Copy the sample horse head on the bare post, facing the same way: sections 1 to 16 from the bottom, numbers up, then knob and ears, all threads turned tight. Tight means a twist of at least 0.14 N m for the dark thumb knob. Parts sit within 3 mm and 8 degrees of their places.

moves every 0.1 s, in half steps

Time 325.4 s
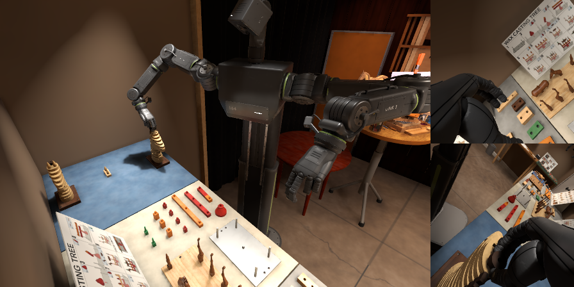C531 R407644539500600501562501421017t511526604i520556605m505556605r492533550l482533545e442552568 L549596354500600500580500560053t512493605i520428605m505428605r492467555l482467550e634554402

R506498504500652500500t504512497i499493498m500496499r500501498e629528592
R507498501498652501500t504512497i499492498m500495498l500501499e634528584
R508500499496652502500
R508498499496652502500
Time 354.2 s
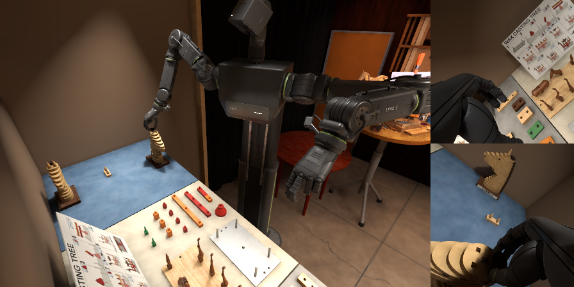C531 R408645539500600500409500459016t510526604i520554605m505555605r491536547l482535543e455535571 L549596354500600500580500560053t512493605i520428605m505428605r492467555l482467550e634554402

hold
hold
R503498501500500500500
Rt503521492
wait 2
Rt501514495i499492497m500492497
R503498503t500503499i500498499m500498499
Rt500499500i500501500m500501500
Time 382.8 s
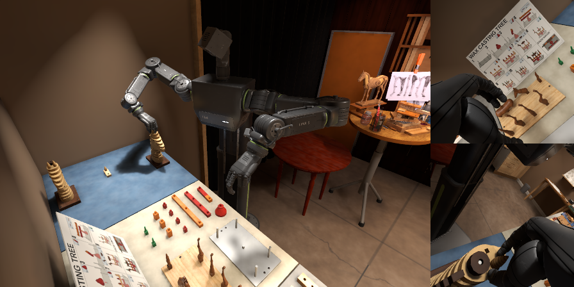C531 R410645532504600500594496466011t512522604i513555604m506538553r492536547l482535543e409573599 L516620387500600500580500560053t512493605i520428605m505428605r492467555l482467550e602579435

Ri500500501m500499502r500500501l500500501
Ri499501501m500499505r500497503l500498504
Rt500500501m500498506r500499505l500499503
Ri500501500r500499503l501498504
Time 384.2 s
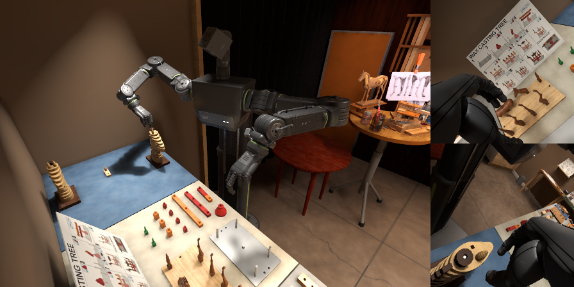C531 R402635530501600501590500456014t513521605i513558605m505536562r492534555l482533550e411571601 L517620387500600500580500560053t512493605i520428605m505428605r492467555l482467550e602579435

R347496459501566502500
R331504456498572501500
R331524456499574503500
R337548459499572503500
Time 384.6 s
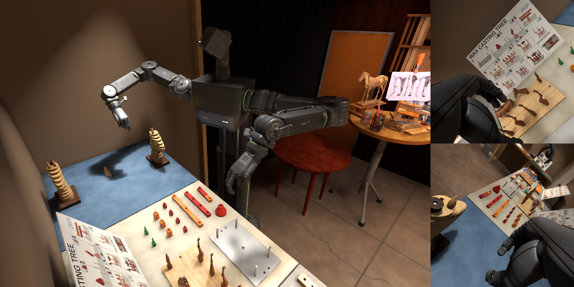C531 R376637522502600500566499425014t513521605i513558605m505536562r492534555l482533550e403576595 L516620387500600500580500560053t512493605i520428605m505428605r492467555l482467550e602579435

R351580462499568503500
R363606465500562504500
R377628468500556504500
R388640472500550504500
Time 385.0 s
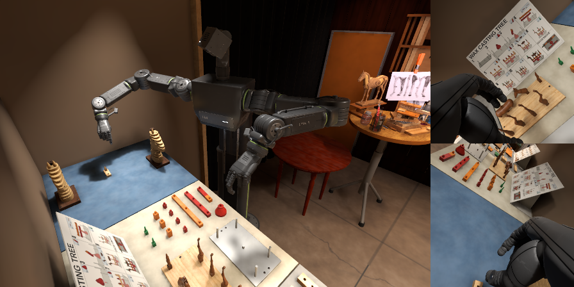C531 R354653516502600500537499407014t513521605i513558605m505536562r492534555l482533550e395586585 L516620387500600500580500560053t512493605i520428605m505428605r492467555l482467550e602579435

R402652475500544504500
R414656478501538506500
R439644485501528506500
R462620492501518506500
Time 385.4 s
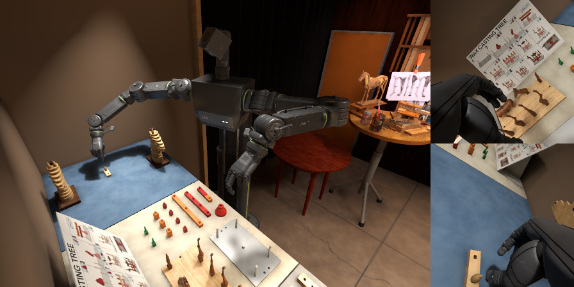C531 R340677512501600499518499402014t513521605i513558605m505536562r492534555l482533550e389600572 L516620387500600500580500560053t512493605i520428605m505428605r492467555l482467550e602579435

R484580498
R496542500502504504500
R501516502
hold
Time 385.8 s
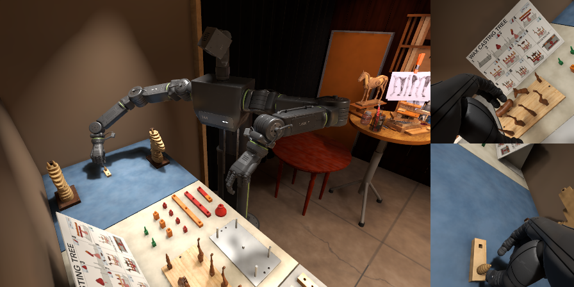C531 R338685512500600500515500401014t513521605i513558605m505536562r492534555l482533550e388607568 L516620388500600500580500560053t512493605i520428605m505428605r492467555l482467550e602579435

hold
hold
R502516499
R502532499
R503546501
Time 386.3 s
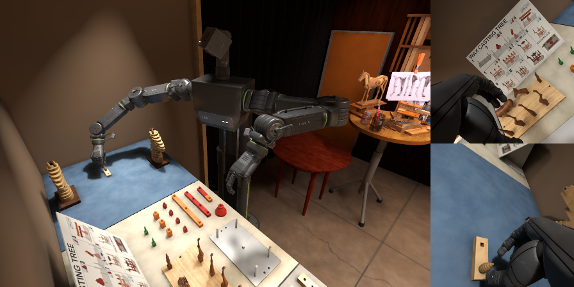C531 R338687512500600500515500401014t513521605i513558605m505536562r492534555l482533550e388608567 L516620388500600500580500560053t512493605i520428605m505428605r492467555l482467550e602579435

R503548501
R503536501
hold
hold
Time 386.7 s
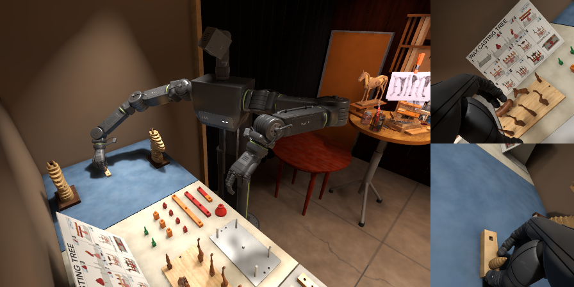C531 R338694512500600500515500401014t513521605i513558605m505536562r492534555l482533550e389612563 L516620387500600500580500560053t512493605i520428605m505428605r492467555l482467550e602579435

Rt500504500i500497500
Rt500506500i500495500
R501498502t499506500i500495500
Rt499505500i500495500
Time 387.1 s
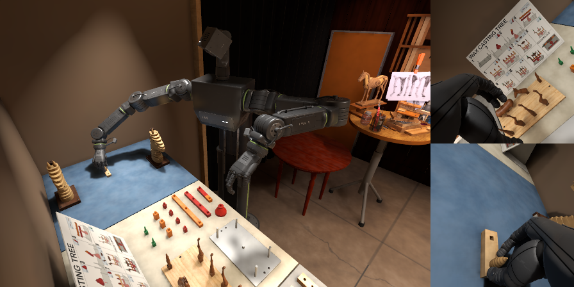C531 R339694512500600500515500401007t513526605i513554605m505537562r492534555l482533550e389613563 L516620388500600500580500560053t512493605i520428605m505428605r492467555l482467550e602579435

Rt499505500i500495500
Rt500505500i500495500
Rt500503499i500498499
Rt501507497i501494497m500500499
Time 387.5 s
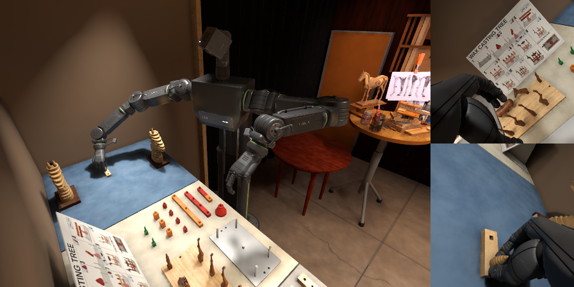C531 R338694512500600500515500401003t512528605i513551606m505537562r492534555l482533550e389613563 L516620388500600500580500560053t512493605i520428605m505428605r492467555l482467550e602579435

Rt501511496i502489496m500500497r500500498l500500498
Rt501513495i502488496
Rm500500497r500500497l501500498
Rt501509498i501493498m500500497l501500498
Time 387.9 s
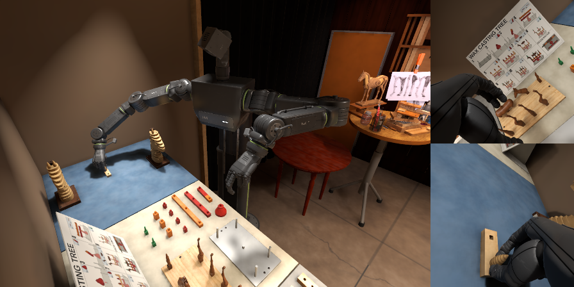C531 R338694512500600500515500401002t512529604i513550605m505537559r492534553l482533548e389613563 L516620388500600500580500560053t512493605i520428605m505428605r492467555l482467550e602579435

Rt501505499i501496499r500500498
Rm500500497r500500498l500500498
Rl500501499
Rm500500499r499501499
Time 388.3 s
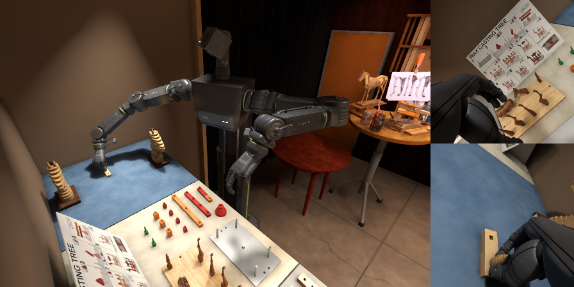C531 R338694512500600500515500401003t512529605i514551605m505537556r492533550l483533546e389613563 L516620387500600500580500560053t512493605i520428605m505428605r492467555l482467550e602579435

hold
hold
Rt500503499i500498499
R503498501t500501500i500499500r501500500
Rt500499500i500501500
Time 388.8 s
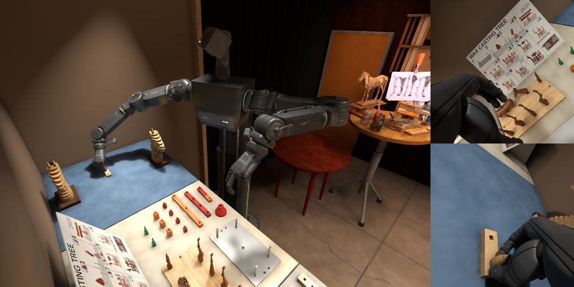C531 R338694512500600500515500401004t512528605i513551605m505537556r492534550l482534546e389613563 L516620388500600500580500560053t512493605i520428605m505428605r492467555l482467550e602579435

Rt500498500i500502500
Rt500498500i500502500
Rt500497500i500503500
Rt500496500m500500502r499499501l500499501
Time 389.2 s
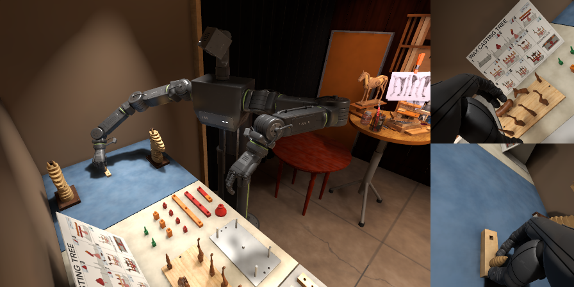C531 R338694512500600500515500401008t512525605i514554605m505537556r492534550l483534546e389613563 L516620387500600500580500560053t512493605i520428605m505428605r492467555l482467550e602579435

Ri499502500m500501503r499499502l500499502
Rm500501503r500499502l500499503
Ri499501500m500501503r500500502l500500502
Rm500500502r500500502l500500502
hold
R503498501m500500501r500500502
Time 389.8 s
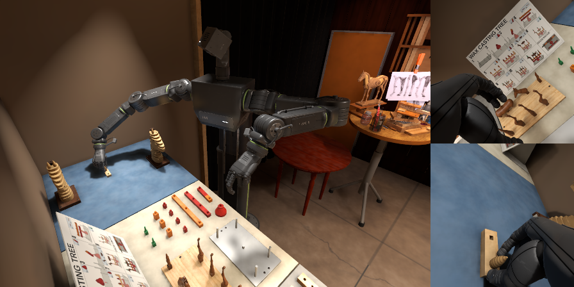C531 R338694512500600500515500401012t512523605i513556606m505538560r492533554l482533549e389613563 L516620387500600500580500560053t512493605i520428605m505428605r492467555l482467550e602579435

R505498502m500500501l500500501
Rt500506500i500494500m500499502r500501501
hold
Rt501506500i501494500
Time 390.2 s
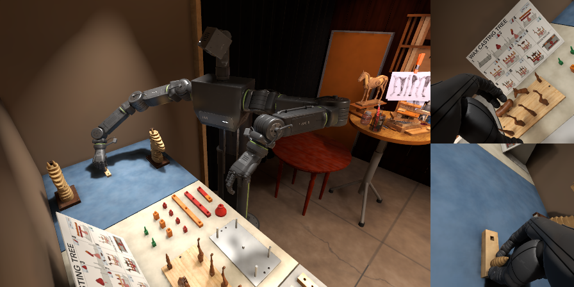C531 R339694512500600500515500401004t512527605i513552606m505537562r492534555l482533550e389612564 L516620388500600500580500560053t512493605i520428605m505428605r492467555l482467550e602579435

Rt501504500i501496500
Rt501505498i501494498
Rt501510496i502490496m500500498r500500498l500500498
Rt501513495i502487495m500500497l501500498
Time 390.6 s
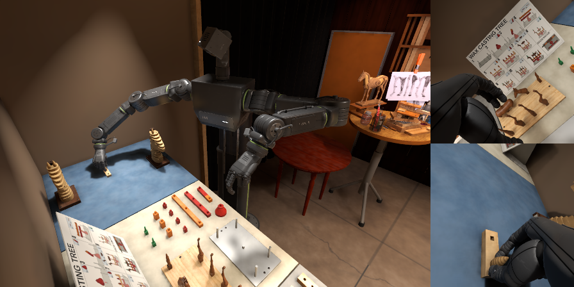C531 R339694512500600500515500401002t513528604i514550605m505537561r492534554l482533549e389612564 L516620387500600500580500560053t512493605i520428605m505428605r492467555l482467550e602579435

Ri502489496r500500498
Rm500500497r500500498l501501498
Rr500500498
Rm500500497r500500498l500500498
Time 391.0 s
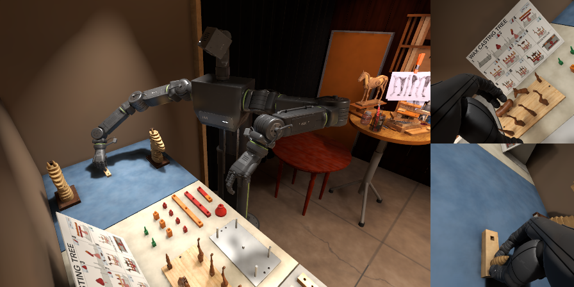C531 R339694512500600500515500401002t512529604i514550605m505537558r492534552l483534547e389612564 L516620388500600500580500560053t512493605i520428605m505428605r492467555l482467550e602579435

hold
Rm500500497r500500498l500500498
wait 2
R503464501t502511497m500501498r500501498l500501498
R505430502
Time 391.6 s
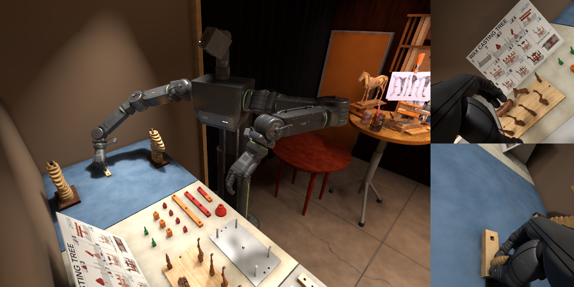C531 R339693512500600500515500401002t512529604i514550605m505537554r492534549l482534544e389612564 L516620387500600500580500560053t512493605i520428605m505428605r492467555l482467550e602579435

R519398503500498500500
R539386505500494500500
R567374508499490498500t502512496r499501499l500501499
R591368509499486498500
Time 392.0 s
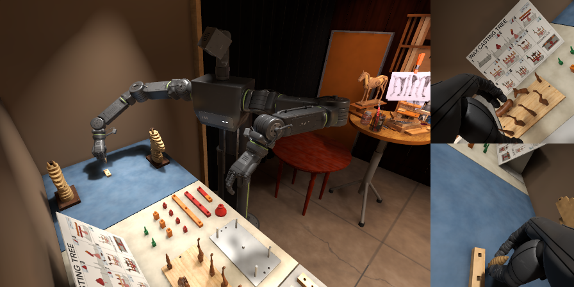C531 R343676512499600500517500402002t513529604i514550605m505538553r492535548l482535543e390599575 L516620388500600500580500560053t512493605i520428605m505428605r492467555l482467550e602579435

R610362512499484498500
R618362512499482498500e549404577
R623362512499482498500e558412575
R626366513499480498500
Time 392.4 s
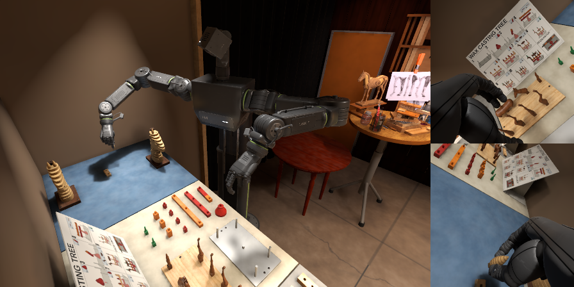C531 R361654514498600500526500403002t513529604i514550605m505538553r491536547l482535542e397582588 L516620388500600500580500560053t512493605i520428605m505428605r492467555l482467550e602579435

R628370514498480496500
R633376515500478496500
R640386516500478496500
R644400516501478497500
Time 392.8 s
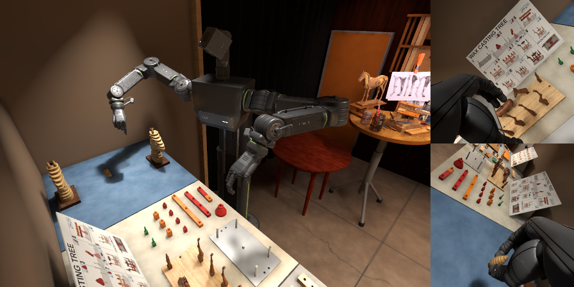C531 R382634516499600500537500407002t513529604i514550605m505538553r491536547l482535542e408570598 L516620388500600500580500560053t512493605i520428605m505428605r492467555l482467550e602579435

R633432515501480497500
R612462513501482497500
R574484510
hold
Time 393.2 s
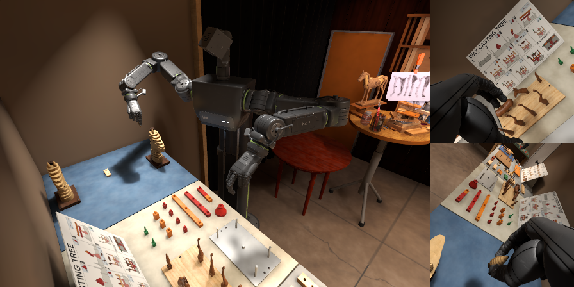C531 R401625518499600500546501411002t513529604i514550605m505538553r491536547l482535542e417565603 L517620387500600500580500560053t512493605i520428605m505428605r492467555l482467550e602579435

hold
R503500503499498498500
hold
hold
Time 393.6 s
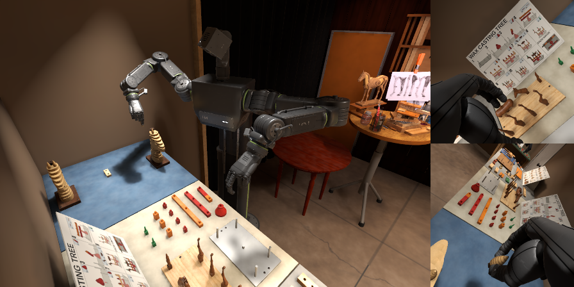C531 R402625519500600500547500412002t513529604i514550605m505538553r491536547l482535542e418565604 L516620387500600500580500560053t512493605i520428605m505428605r492467555l482467550e602579435

hold
B501502496
B504508483
B509515466
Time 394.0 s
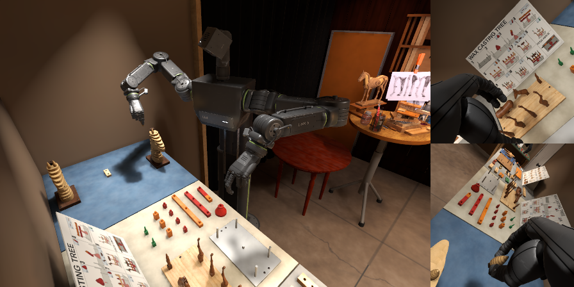C531 R402625520500600500545500411002t513529604i514550605m505538553r491536547l482535542e420565604 L514620387500600500581500559053t512493605i520428605m505428605r492467555l482467550e601579433

B513522449
B516527438
B518531432
B518530432
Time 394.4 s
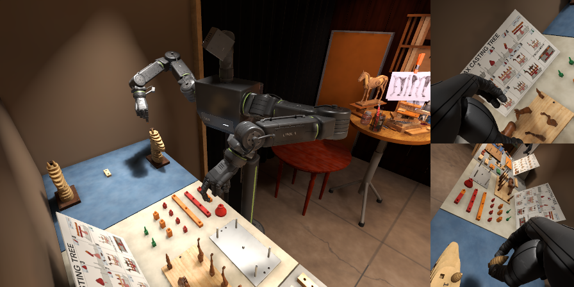C531 R408625527500600500530500405002t513529604i514550605m505538553r491536547l482535542e438565608 L496620378500600500589500545053t512493605i520428605m505428605r492467555l482467550e588579409

B516527437
B513522449
B509516465
R501500506 B504508483
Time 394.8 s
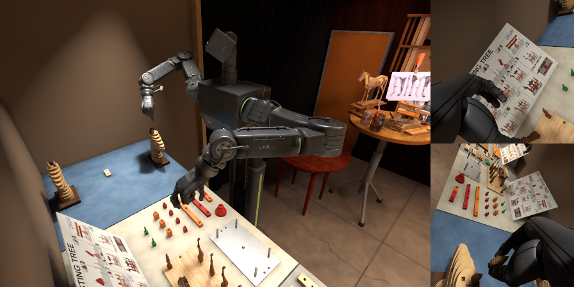C531 R413625533500600500515500401002t513529604i514550605m505538553r491536547l482535542e456565609 L478620372500600500595500531053t512493605i520428605m505428605r492467555l482467550e574579390

hold
hold
hold
hold
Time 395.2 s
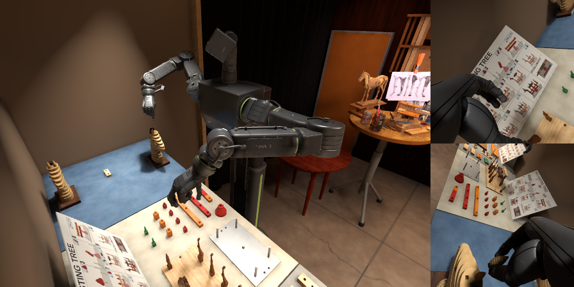C531 R413625535500600500515500401002t513529604i514550605m505538553r491536547l482535542e457565609 L477620373500600500595500530053t512493605i520428605m505428605r492467555l482467550e573579389

hold
Rt503511496
hold
hold
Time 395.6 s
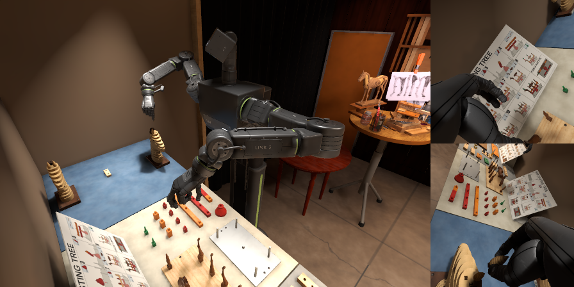C531 R413625534500600500515500401002t514529604i514550605m505538553r491536547l482535542e457565609 L477620372500600500595500530053t512493605i520428605m505428605r492467555l482467550e573579389

hold
hold
hold
R501526502
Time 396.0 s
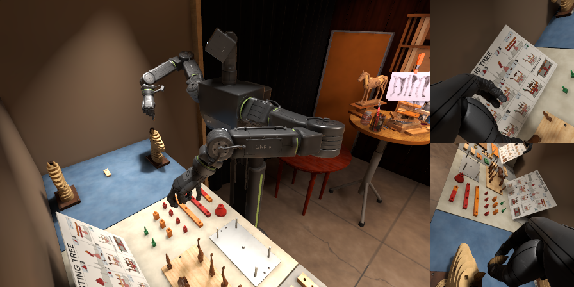C531 R413625534500600500515500401002t515529604i514550605m505538553r491536547l482535542e457565609 L477620372500600500595500530053t512493605i520428605m505428605r492467555l482467550e573579389

R501552506
R501570508
R501570508t500511497
R500550504500502500500
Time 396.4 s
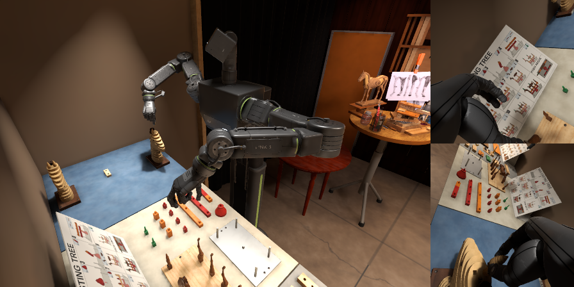C531 R413634535500600500515500401002t515529604i514550605m505538553r491536547l482535542e454567609 L477620372500600500595500530053t512493605i520428605m505428605r492467555l482467550e573579389

hold
R503508501
R503500501500500500500
hold
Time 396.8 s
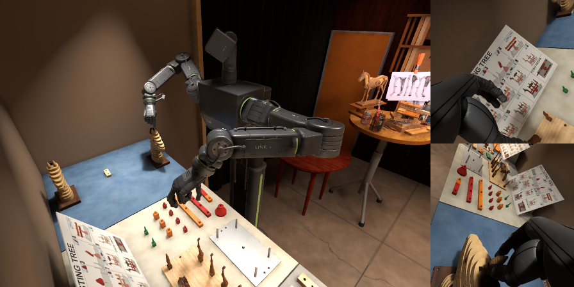C531 R413638535500600500514500401002t514529604i514550605m505538553r491536547l482535542e453567609 L477620372500600500595500530053t512493605i520428605m505428605r492467555l482467550e573579389

hold
R505508502493498505500
R508518503486496508500
R508522503
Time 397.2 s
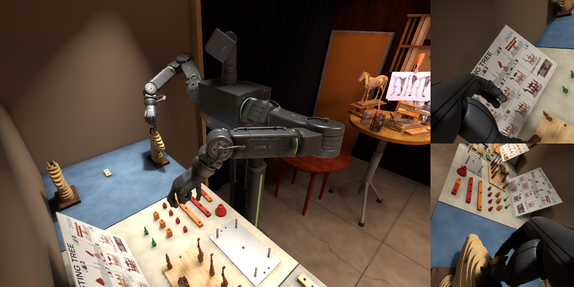C531 R413639535498600496515496401002t514529604i514550605m505538553r491536547l482535542e454568609 L477620372500600500595500530053t512493605i520428605m505428605r492467555l482467550e573579389

R505520502
R503514503
hold
hold
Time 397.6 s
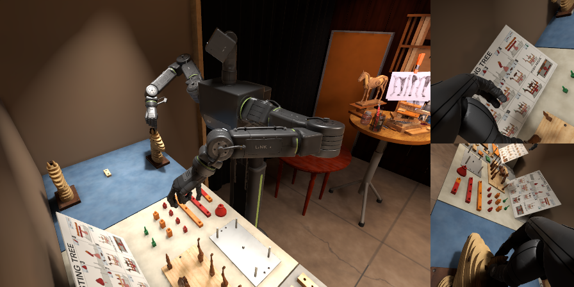C531 R414642535497600494516494401002t514529604i514550605m505538553r491536547l482535542e454570610 L477620372500600500595500530053t512493605i520428605m505428605r492467555l482467550e573579389

hold
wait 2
R500500500499500503500
R500502500
hold
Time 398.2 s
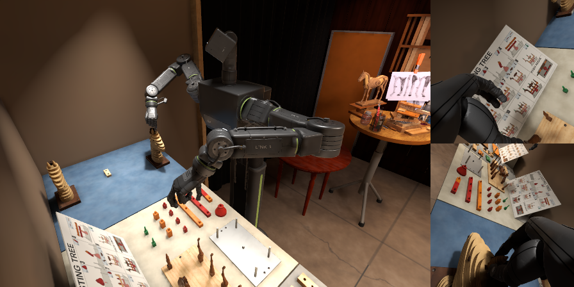C531 R413642535496600494516494401002t514529604i514550605m505538553r491536547l482535542e454570610 L477620372500600500595500530053t512493605i520428605m505428605r492467555l482467550e573579389

R503504501501500502500
R503504501
R503504501
R503504501
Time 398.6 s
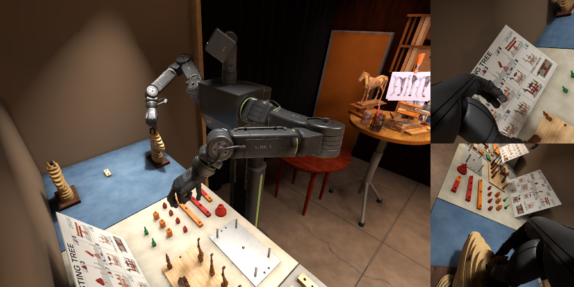C531 R413643535495600494516495401002t514529604i514550605m505538553r491536547l482535542e454570610 L477620372500600500595500530053t512493605i520428605m505428605r492467555l482467550e573579389

R501504502
R501506502t500511496
R501508502
R503498501
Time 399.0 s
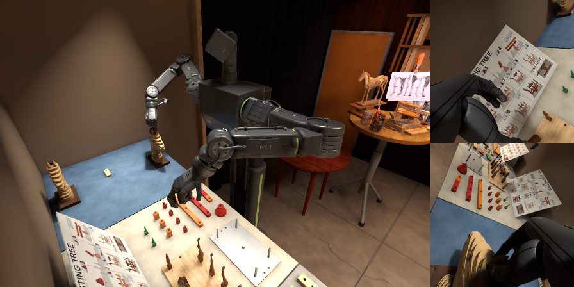C531 R413643535495600494516495401002t514529604i514550605m505538553r491536547l482535542e454570610 L477620372500600500595500530053t512493605i520428605m505428605r492467555l482467550e573579389

hold
R501498502
hold
hold
